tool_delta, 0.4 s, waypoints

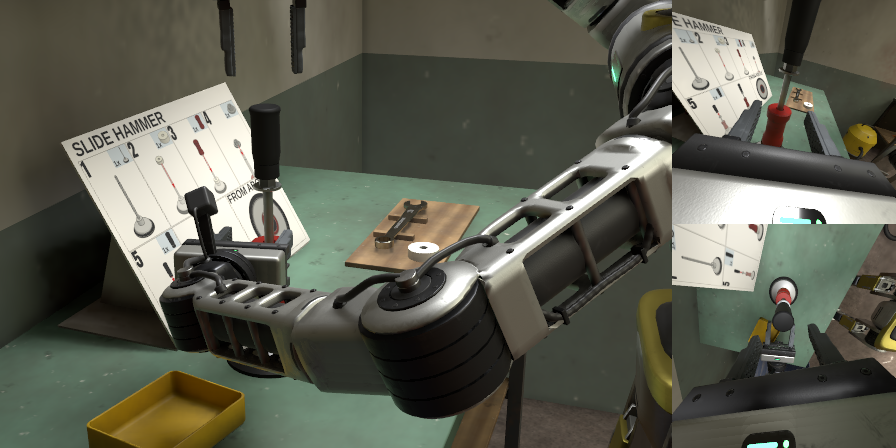R -83 172 1011, 0 100 0, 98 0 19, 65. L -94 361 945, 16 4 99, 99 0 -16, 60. Base. Camera 546, 0 34 94, 100 1 0

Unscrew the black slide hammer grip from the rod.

R504500541500500575497 L487498574500500500500 B500500500
